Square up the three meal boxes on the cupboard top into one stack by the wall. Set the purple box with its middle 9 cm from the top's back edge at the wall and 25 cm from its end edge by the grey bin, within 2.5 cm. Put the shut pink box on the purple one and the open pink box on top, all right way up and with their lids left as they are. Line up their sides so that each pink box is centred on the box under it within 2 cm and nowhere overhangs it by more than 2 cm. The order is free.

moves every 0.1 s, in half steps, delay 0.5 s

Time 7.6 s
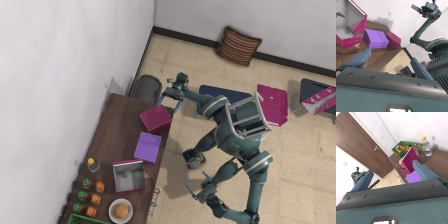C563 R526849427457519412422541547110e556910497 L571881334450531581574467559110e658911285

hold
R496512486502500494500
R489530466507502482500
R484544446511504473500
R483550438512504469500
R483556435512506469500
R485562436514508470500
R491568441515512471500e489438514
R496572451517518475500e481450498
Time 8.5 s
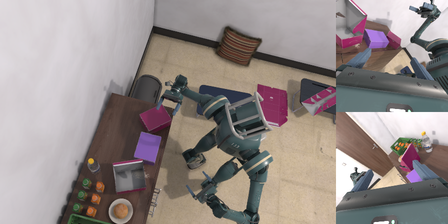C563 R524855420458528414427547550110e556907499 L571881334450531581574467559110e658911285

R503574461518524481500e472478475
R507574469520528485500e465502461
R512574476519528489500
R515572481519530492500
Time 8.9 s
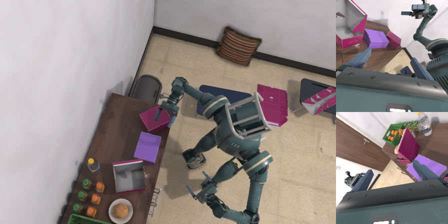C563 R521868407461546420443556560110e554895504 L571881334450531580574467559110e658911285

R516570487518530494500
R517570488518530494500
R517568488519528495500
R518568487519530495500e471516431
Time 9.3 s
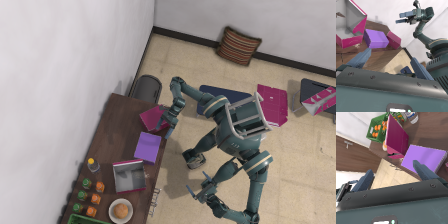C563 R522884399453561436462552577110e547893497 L571881334450531581574467559110e658911285

R518568487518530494500e475500439
R519570489518530494500e476492440
R522570489521530494500e476490434
R520570488521528494500e480490432
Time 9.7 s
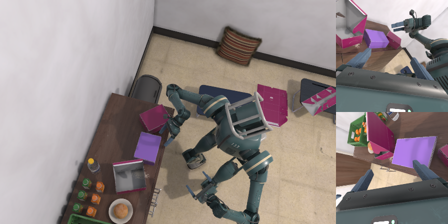C563 R526899396444571456483542589110e541899483 L571881334450531580574467559110e658911285

R520564488518526494500e482478439
R516554493515524494500e483468451
R511536496511516496500e488470464
Re494486488
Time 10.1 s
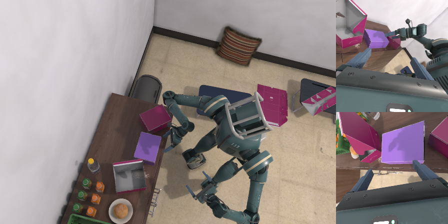C563 R530914394440577480505529596110e536898470 L571881334450531580574467559110e658911285

hold
R502500501
hold
hold
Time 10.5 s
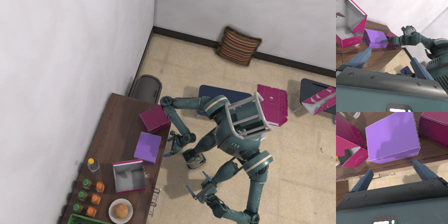C563 R533925392440580499522518596110e532893459 L571881334450531581574467559110e658911285

R490526500e499490507
R481550498e498482512
R474562497500502500500e497478510
R474562497e497480507
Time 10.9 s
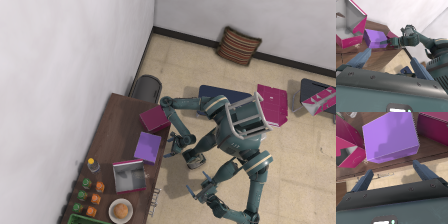C563 R534926392441581499522518596110e532893459 L571881334450531581574467559110e658911285

R473556499e500496510
R470546502e503506513
R465528502498504499500
R459508503498508499500
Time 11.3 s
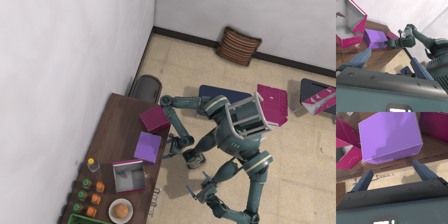C563 R530934391441580499523517596110e532889460 L571881334450531581574467559110e658911285

R448500501500520500500
R436498500500532500500
R430500500500536500500
R429498505500536500500
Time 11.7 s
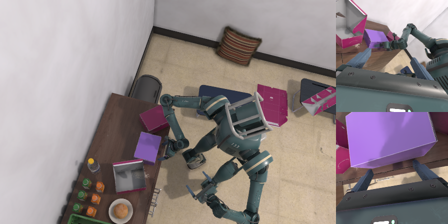C563 R523944392441581500524518595110e532889462 L571881334450531581574467559110e658911285

R432500512500536500500
R429498515500538500500
R430500520500538500500
R432498524499538502500
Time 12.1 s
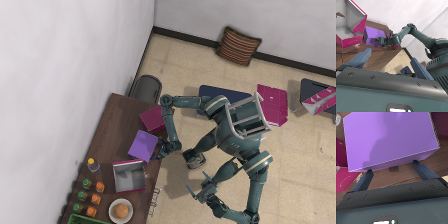C563 R510944392442581512543518589110e531890460 L571881334450531581574467559110e658911285

R435500533499536502500
R439500538500530500500
R447500550500512500500
R461500558499490502500
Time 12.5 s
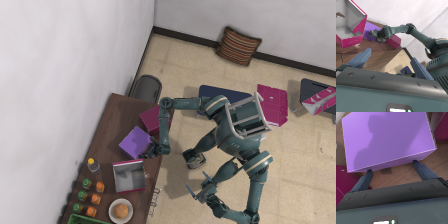C563 R495944396448581527565517574110e531890455 L571881334450531581574467559110e658911285

R469500567500474503500e506480582
R470500566502466501500e512482587
R468498562500462500500e518486586
R465500559500462500500e523488583
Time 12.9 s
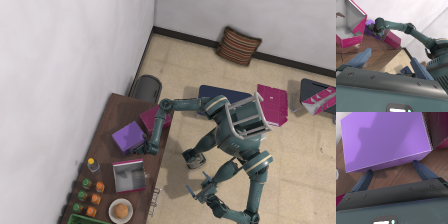C563 R483944404455581537579517559110e531890455 L571881333450531581574467559110e658911285

R461500558500464500500
R458500556500464500500
R452500554499462502500
R448500548499464502500
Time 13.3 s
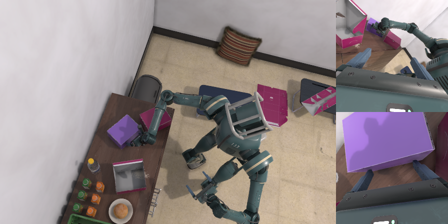C563 R476944418447581526563518575110e533886472 L571881334450531581574467559110e658911285

R452500541500468500500
R462498531500474500500
R478498518500484500500
R492500507
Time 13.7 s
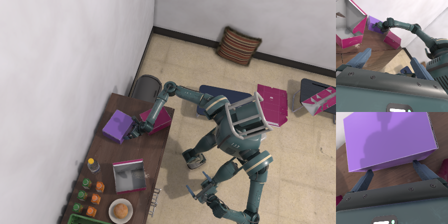C563 R467944430442581510540518590110e539884486 L571881334450531581574467559110e658911285

hold
hold
hold
hold
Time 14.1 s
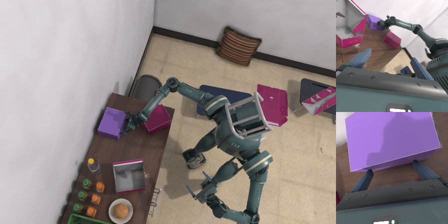C563 R459944438441581499523518596110e542883491 L571881334450531581574467559110e658911285

R514496483
R529488470
R540464476
R548442488499500502500
R554430474495498503500
R556432450491496508500
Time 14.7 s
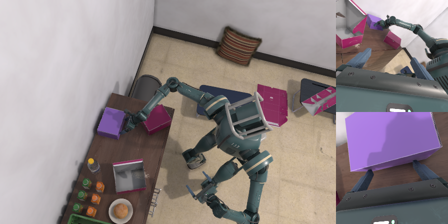C563 R459944437441581499522517596110e541883491 L571881334450531581574467559110e658911285

R557436433490496510500
R558442431490498510500
R570454433495500509500
R581474444503504505500
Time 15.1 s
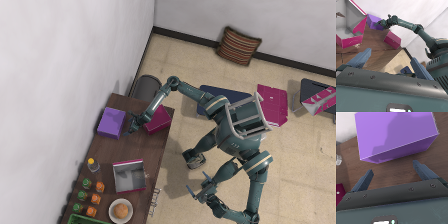C563 R468935432440580498522519596110e544881495 L571881334450531581574467559110e658911285

R591502460514510498500e472500452
R597524475522516495500e468502438
R598536487529520493500e465506426
R595542494530520491500
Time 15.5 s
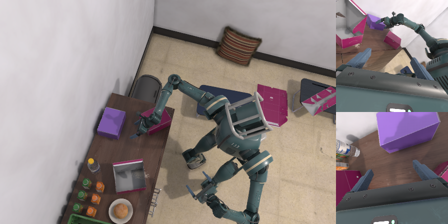C563 R480922418435575491518527595110e542880493 L571881334450531581574467559110e658911285

R577536497526516493500e476510427
R558526498518512494500e484496443
R531514499511506496500
hold
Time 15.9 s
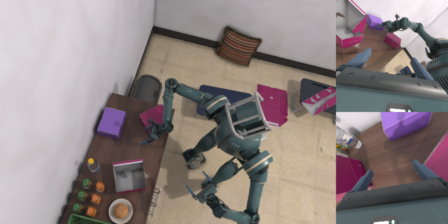C563 R503924410436576509528513595110e536880480 L571881334450531581574467559110e658911285

R500502500
hold
R498504499
R492526504e500496503
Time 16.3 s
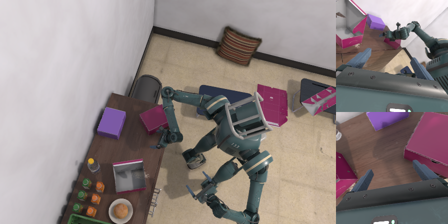C563 R515929409440576524537500593110e532881469 L571881334450531581574467559110e658911285

R484546507e501494506
R480548515
R478540521
R476522530
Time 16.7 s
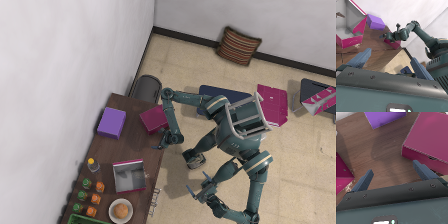C563 R516929409440576525537498593110e532881468 L571881334450531581574467559110e658911285

R474506536
R473500540
R470500540
R469500539
